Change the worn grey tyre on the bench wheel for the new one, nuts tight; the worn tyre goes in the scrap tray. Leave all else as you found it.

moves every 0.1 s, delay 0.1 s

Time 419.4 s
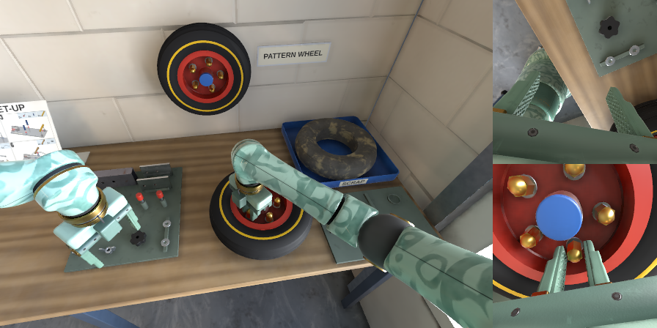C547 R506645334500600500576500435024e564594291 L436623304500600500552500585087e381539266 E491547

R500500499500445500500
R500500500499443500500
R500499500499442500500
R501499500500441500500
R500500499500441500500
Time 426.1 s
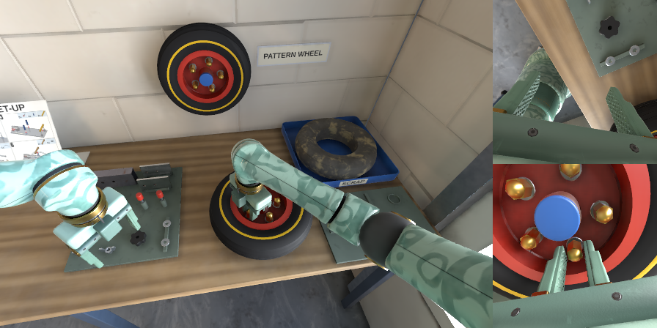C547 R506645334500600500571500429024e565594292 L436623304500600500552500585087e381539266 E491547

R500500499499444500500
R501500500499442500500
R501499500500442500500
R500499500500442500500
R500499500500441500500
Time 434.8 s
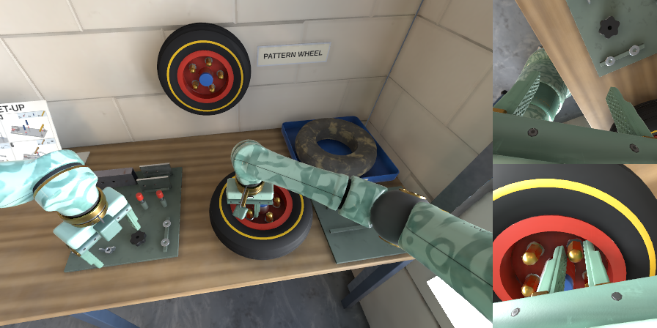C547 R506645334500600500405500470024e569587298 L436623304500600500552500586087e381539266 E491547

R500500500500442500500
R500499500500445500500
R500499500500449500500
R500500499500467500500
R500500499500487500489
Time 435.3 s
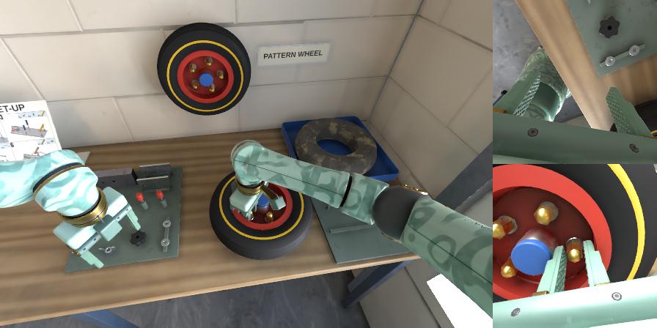C547 R506646334500600500457500410024e570585299 L436623304500600500552500585087e381539266 E491547

hold
hold
hold
R500499499500502500500
R500499499500517500494
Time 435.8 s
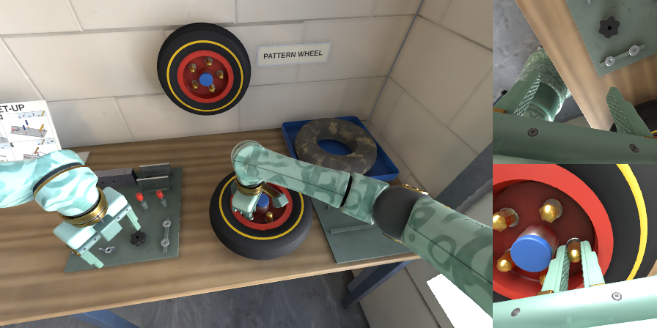C547 R506646334500600500458500409017e570585299 L436623304500600500552500585087e381539266 E491547

R500499499500537500500
R500499499500550501500e499504497
R500500499500556501500
R500500499500559500500
R500500499500558500500
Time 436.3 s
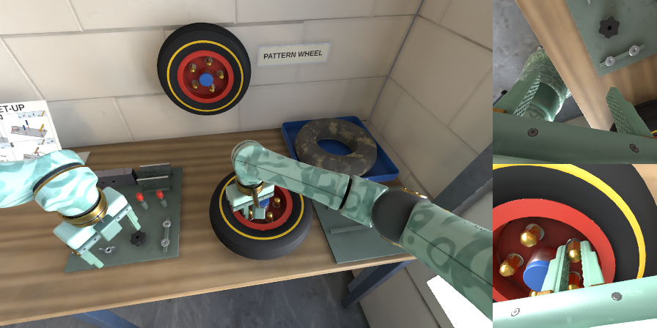C547 R506646334500600500401500490017e569587298 L436623304500600500552500586087e381539266 E491547

R500500499501558500500
R501500499501559500500
R501500499500559500500
R501500499500559500500
R501500499500559500500e498505496
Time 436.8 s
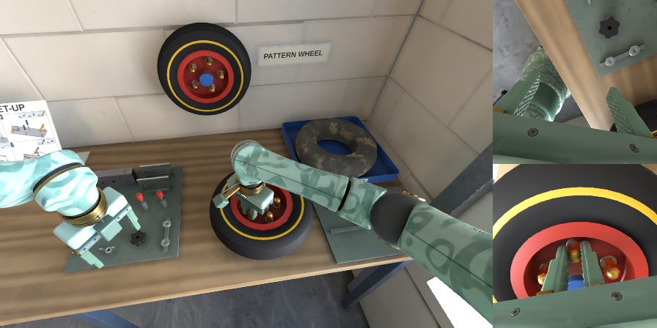C547 R506646334500600500448500585016e569588297 L436623304500600500552500585087e381539266 E491547

R501500499500559500500
R501500499501558500500
R501500499501558500500
R501500499501559500500
R501500498501559500500
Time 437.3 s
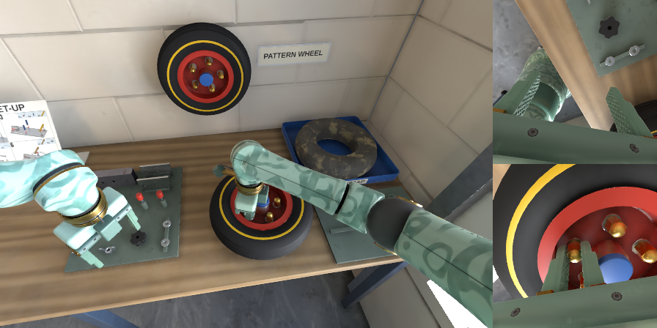C547 R506646334500600500544500590016e568590296 L436623304500600500552500585087e381539266 E491547

R501500498501559501500
R501500498500558501500
R501500498500558500500
R501500498500559500500
R501500498500559500500e497507494
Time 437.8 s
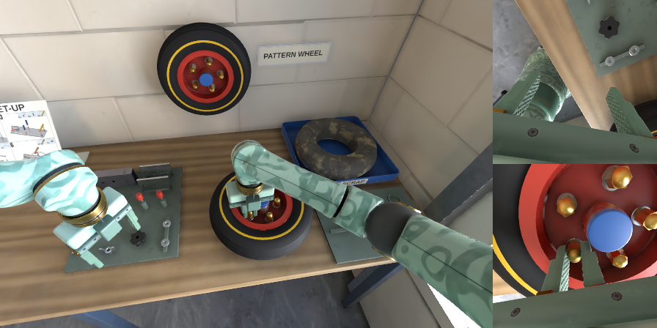C547 R506646334500600500600500500016e567591294 L436623304500600500552500585087e381539266 E491547

R501500498500559500500
R501500498500555500500
R501500498501550500500
R500500498501533500500
R500500498500513500500
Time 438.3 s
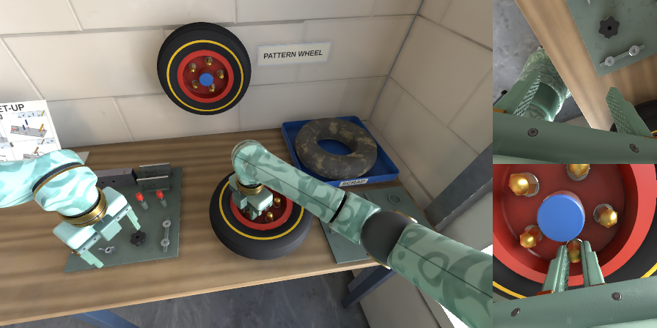C547 R506645334500600500558500419016e565594292 L436623304500600500552500585087e381539266 E491547

hold
hold
R500500498500499500510
R500500498500499500507
hold
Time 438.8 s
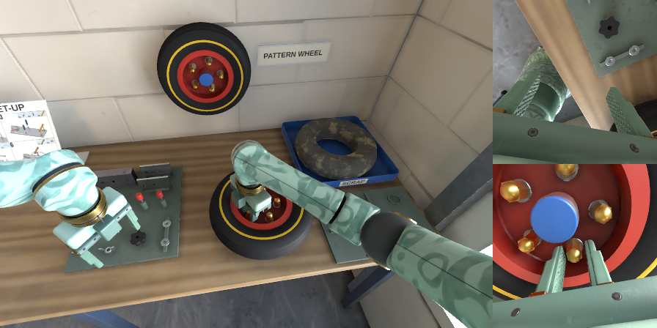C547 R506646334500600500558500418025e565594292 L436623304500600500552500586087e381539266 E491547

hold
R501500500500494500500
R501499500500478500500
R500499500500462500500
R500500500499451500500
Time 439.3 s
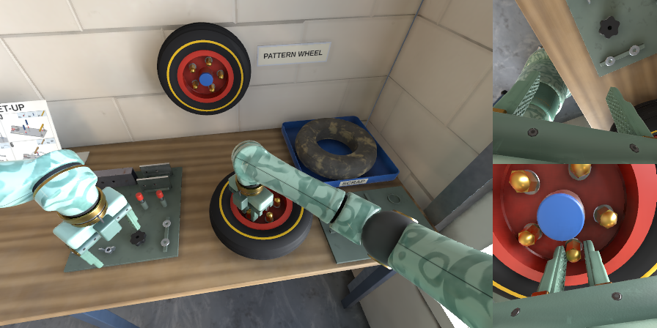C547 R506646334500600500581500441023e566593292 L436623304500600500552500585087e381539266 E491547

R500500500499444500500
R500499500500442500500
R500499499500442500500
R500499499500441500500
R500499500500441500500
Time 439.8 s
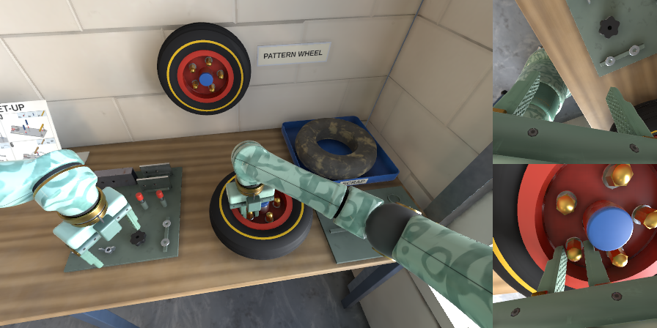C547 R506646334500600500590500544023e567591295 L436623304500600500552500585087e381539266 E491547

R501500500500441499500
R500500500499442499500
R500499500499441500500
R500499500500441500500
R500500499500442500500
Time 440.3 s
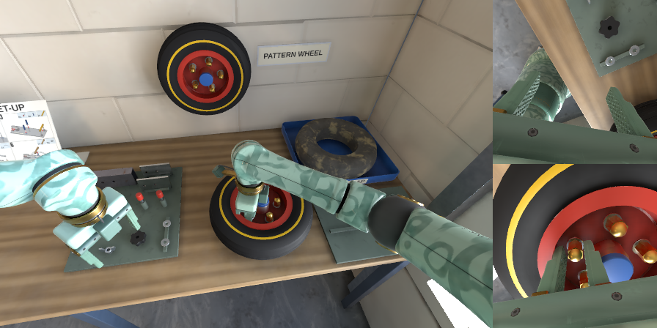C547 R506646334500600500499500600023e568589297 L436623304500600500552500585087e381539266 E491547

R500500499500442500500
R500499500500441500500
R500499500500441500500e500499500
R500500500499442500500
R500500500500445500500
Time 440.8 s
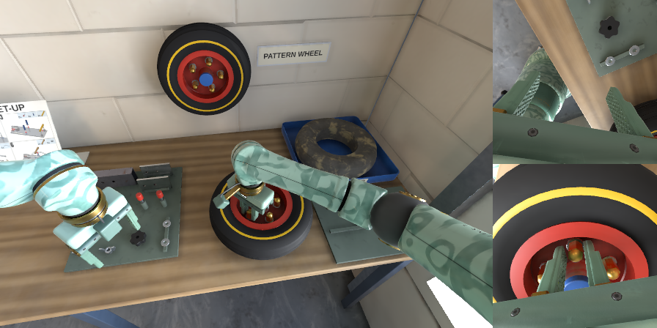C547 R506646334500600500406500533023e569588297 L436623304500600500552500586087e381539266 E491547

R500499500500452500500
R501499499500464500500
R501500499500482500500
R500500500500495500489
hold
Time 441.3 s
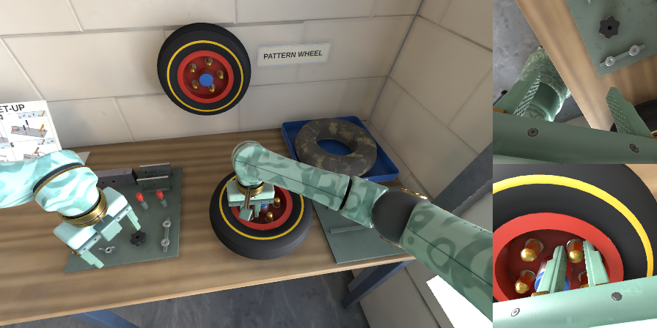C547 R506646334500600500400500490016e569587298 L436623304500600500552500585087e381539266 E491547

hold
hold
R500499500500504500492
R500499500500512500492
R500499500501525500492
